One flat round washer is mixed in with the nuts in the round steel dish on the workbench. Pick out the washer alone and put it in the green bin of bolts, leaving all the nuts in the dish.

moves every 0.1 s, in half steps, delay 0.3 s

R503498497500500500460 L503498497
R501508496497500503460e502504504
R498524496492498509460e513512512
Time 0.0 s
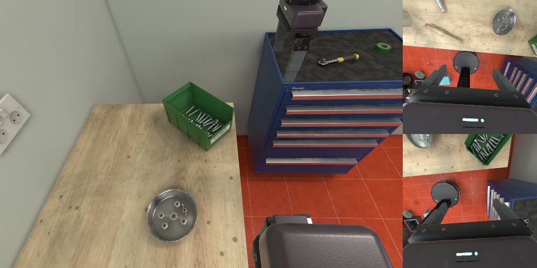C552 R546570354500600500504500600110e618503332 L513558243500600500504500600110e580491186

R494542495484498515460e525532532
R488558489478496521460e533558552
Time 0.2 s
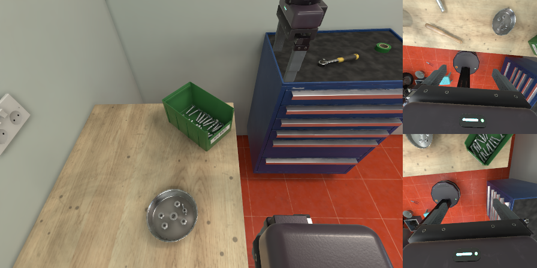C552 R545571354499600499504501600108e619503332 L513558243500600500504500600110e580491186

R481566482475494524460e534574561
R474566478474494525463e528580558
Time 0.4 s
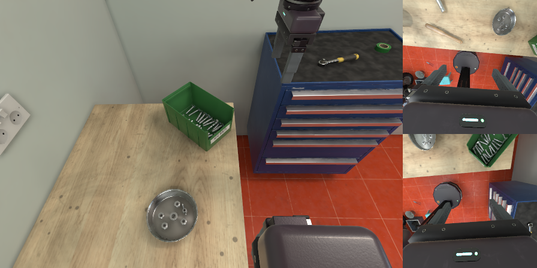C552 R544576354494600493503507600079e622506335 L513558243500600500504500600110e580491186

R465566470474494525500e521580552
R459566462477492525500
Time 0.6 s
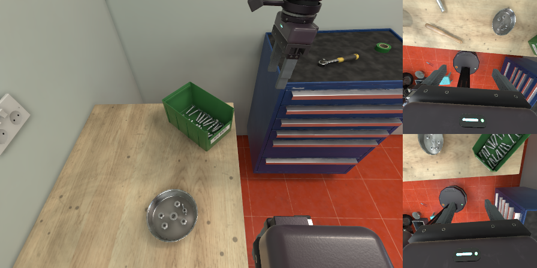C552 R542584352486598483500517599059e626514342 L513558243500600500504500600110e580491186

R450564454480492525500
R441562449480490525500
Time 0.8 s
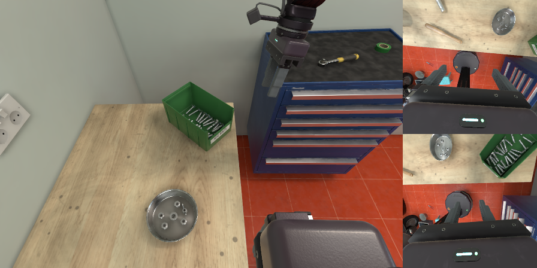C552 R540589351479595475496524597037e628519345 L513557243500600500504500600110e580491186

R437558445484490523500
R434554442490490520500
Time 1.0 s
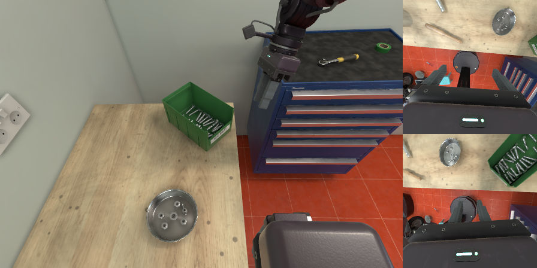C552 R534597346471590467491532594033e629527350 L513558243500600500504500600110e580491186

R431548439494490516500
R430544441500492511500 L503500497
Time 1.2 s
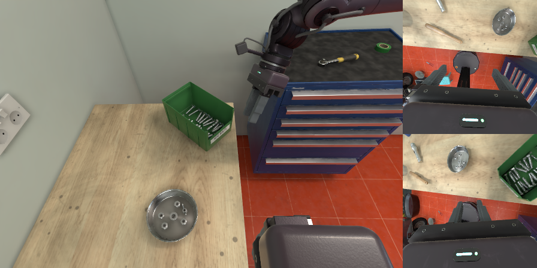C552 R527604340465584459484538591033e628535354 L513558243500600500504500600110e580491186

R430542441507492507500
R430540441511492502500
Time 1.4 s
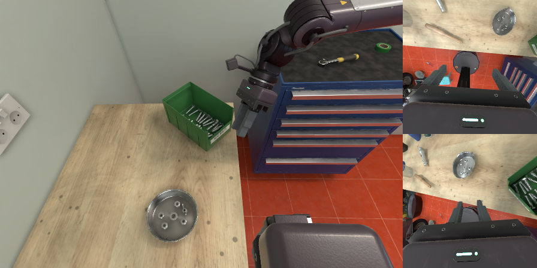C552 R517611332461579453476540588033e621544358 L513558243500600500504500600110e580491186

R432540440517490496500e382630498
R435540440521490492500
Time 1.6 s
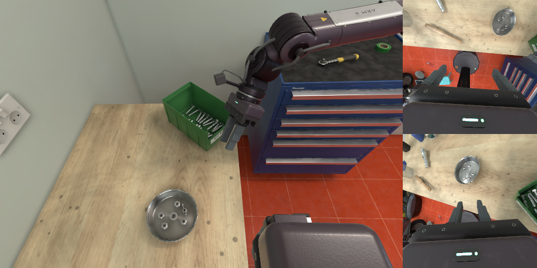C552 R511615327460579453473539588033e617548360 L513558243500600500504500600110e580491186

R434538439525490488500e360578458
R440540442528492482500e359532446
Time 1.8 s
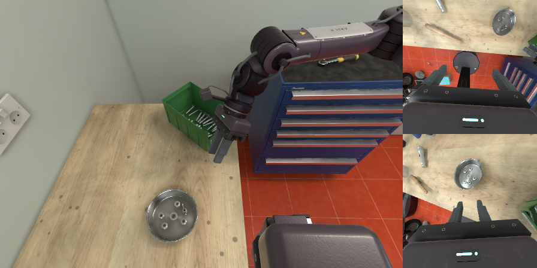C552 R501621320463582457469533589033e601567361 L513558243500600500504500600110e580491186

R443536444529492480500e370488443
R450536451530492479500e379458437
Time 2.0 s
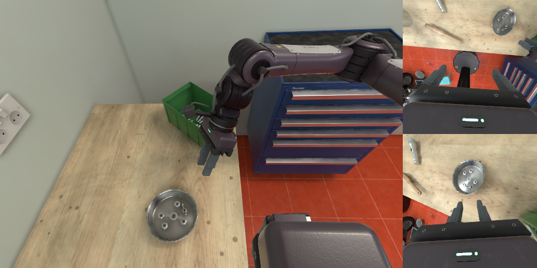C552 R494626313468587463467527591033e586576357 L513558243500600500504500600110e581491186

R456536459530494479500e389448428
R460538466529496478500e397446414
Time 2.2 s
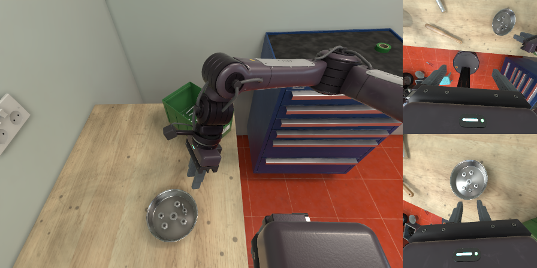C552 R487630307476593471466520592033e571576350 L513558243500600500504500600110e581491186

R468542473527496479500e408458405
R474542478525496482500e427472403
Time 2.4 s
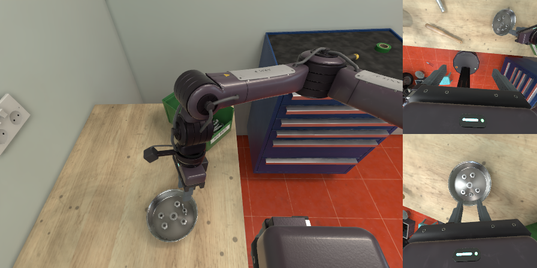C552 R482634303483596479464514592033e565573347 L513558243500600500504500600110e581491186

R482538481516498488500e446484420
R487534485508500494500e466496442
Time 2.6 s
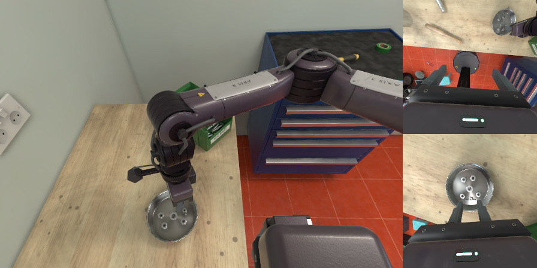C552 R477639299494599492464505593033e549565332 L513558243500600500504500600110e581491186

R494524492e480498465
R501508496501500501500e491502486
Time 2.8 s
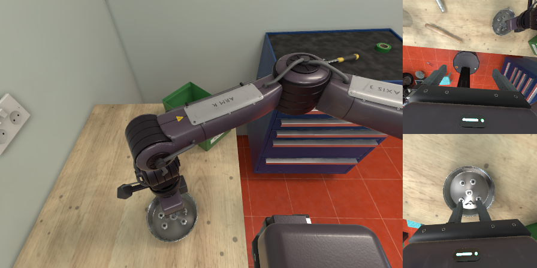C552 R475643297499600497463502593033e545563327 L513558243500600500504500600110e581491186

Re494502495
R504500498
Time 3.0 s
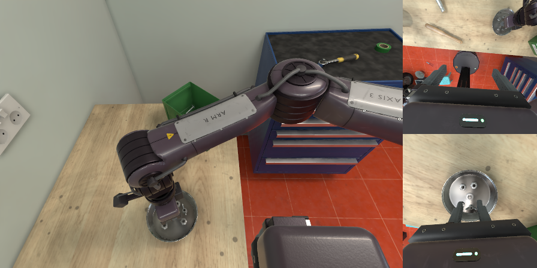C552 R473647296501600500463501593033e541562320 L513558243500600500504500600110e581491186

hold
R501512496
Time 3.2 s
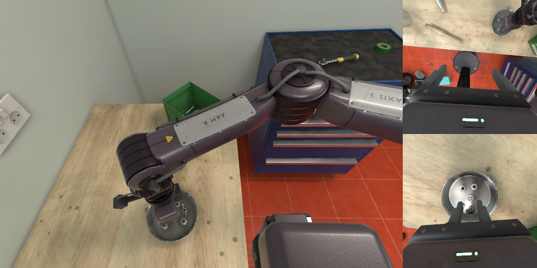C552 R473647296500600500463500593033e541562320 L513558243500600500504500600110e581491186

R498532496e491510481
R498540496e489504476
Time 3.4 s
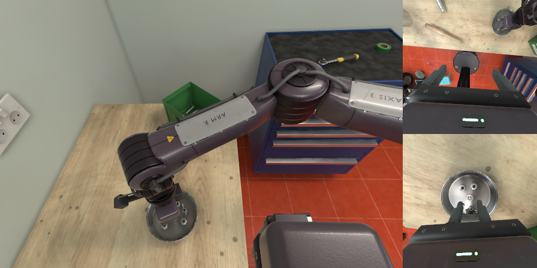C552 R473647296500600500463500593033e541562320 L513558243500600500504500600110e581491186

R500536497e491504481
R503530497e495510485
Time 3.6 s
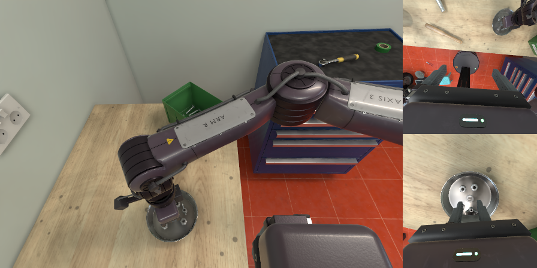C552 R473651296500600500463500593033e540563319 L513558243500600500504500600110e581491186

R504522498e495512487
R504510498
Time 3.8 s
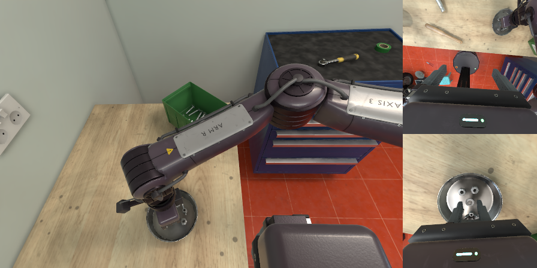C552 R472655296500600500463500593033e540563317 L513558243500600500504500600110e581491186

R504504498500500500467
hold
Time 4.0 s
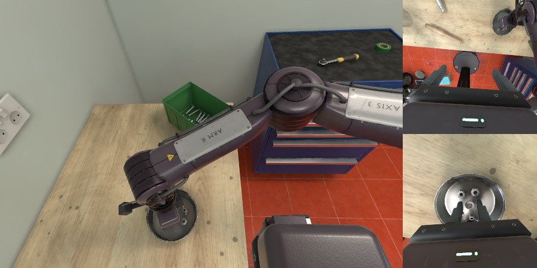C552 R472658296500600500463500593033e539564317 L513558243500600500504500600110e581491186

hold
hold
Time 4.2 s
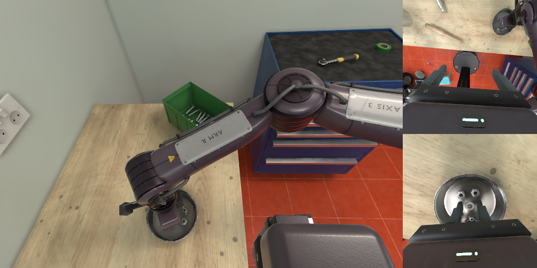C552 R472658296500600500463500593033e539564317 L513558243500600500504500600110e581491186

hold
hold
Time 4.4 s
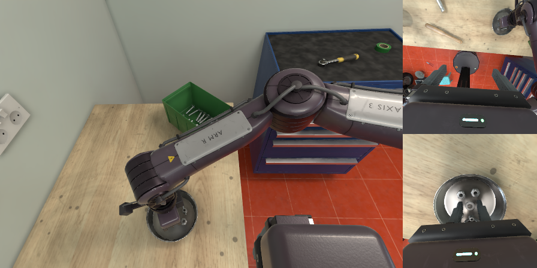C552 R472658296500600500463500593033e539564317 L513558243500600500504500600110e581491186

hold
hold
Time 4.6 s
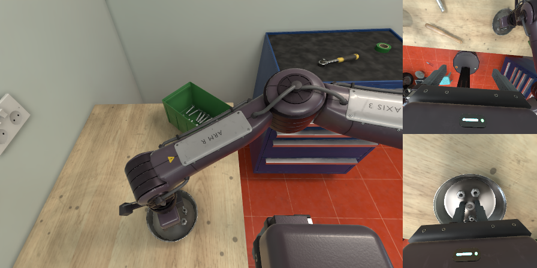C552 R472658296500600500463500593023e539564317 L513558243500600500504500600110e580491186

R504480501
R506456505e502474507
R509432522500498500500e509450519
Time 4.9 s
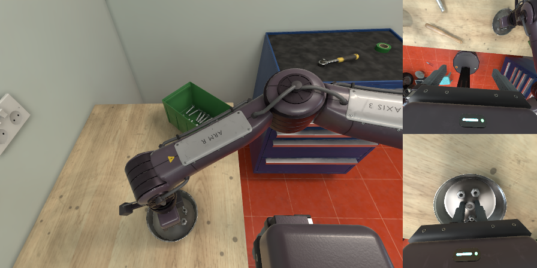C552 R472658296500600500463500593023e539564317 L513558243500600500504500600110e580491186

R519422539500494500500e517440526
R526424557500492500500e526448537
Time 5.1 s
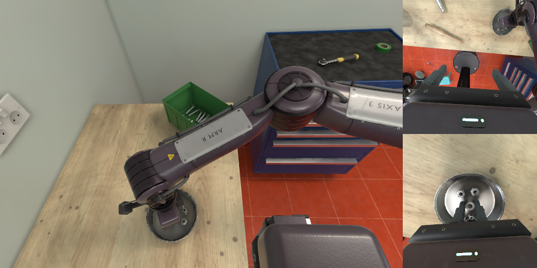C552 R472654297500600500463500593023e540561318 L513558243500600500504500600110e581491186

R528434572500490500500e531456540
R530446582499488499500e533472541
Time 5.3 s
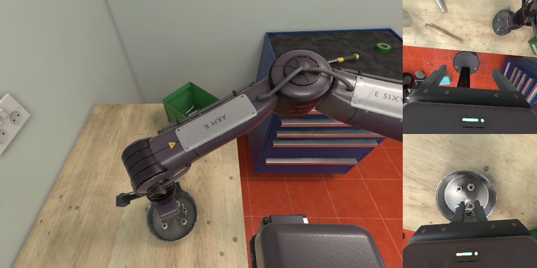C552 R474646301500600500461500592023e543554322 L513558243500600500504500600110e581491186

R530452585500486497500e534468534
R533458588501484499500e535464530
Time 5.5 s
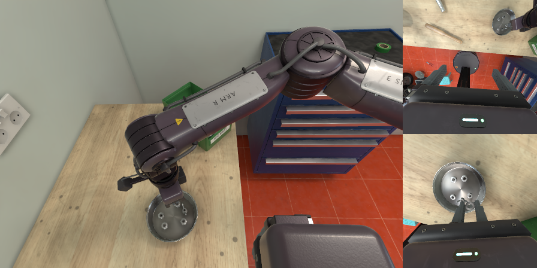C552 R477638309499600500457500591023e547549328 L513558243500600500504500600110e581491186

R535462589503482500500
R535466589500484500500
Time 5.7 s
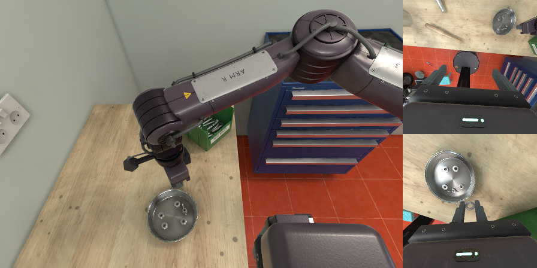C552 R480633319500600499453501588023e551545333 L513558243500600500504500600110e580491186

R535472592500484500500
R535478595500484500500
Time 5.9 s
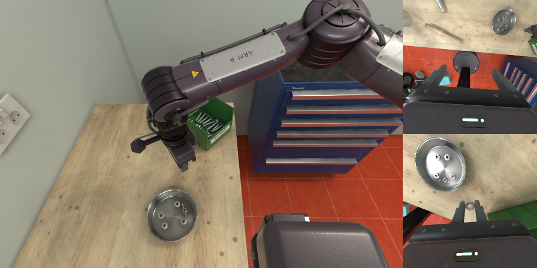C552 R484629329500600500446500584023e556542337 L513558243500600500504500600110e581491186

R535482595501484499500
R535488595503486500500
